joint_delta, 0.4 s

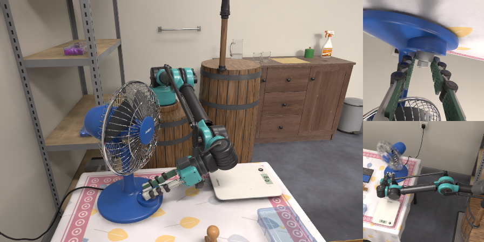R joints -101 79 107 -66 96 93, 272 878 58, 91 6 -40, -7 100 0, 30. Camera 225 1514 564, -8 -91 -40, -100 9 -1

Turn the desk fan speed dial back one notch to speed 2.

R499475528499478490470
